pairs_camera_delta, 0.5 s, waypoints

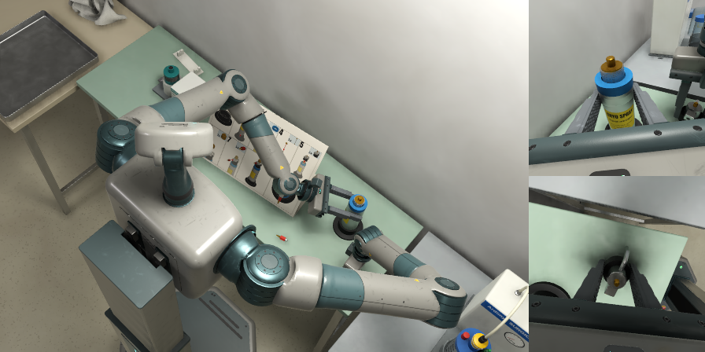R 283 315 1865, -7 50 86, -63 65 -43, 46. L 301 106 1848, 91 31 28, -13 85 -51, 57. Base. Camera 1761, 7 -51 -86

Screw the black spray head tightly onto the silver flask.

R: position x=-1 y=-2 z=+0 rotation rx=-0.4 ry=+0.2 rz=+0.3 grip=-13 | L: position x=-1 y=+0 z=+0 rotation rx=+0.1 ry=+0.1 rz=+0.0 grip=-13 | base forward=+0 left=+0 turn_left=+0.0
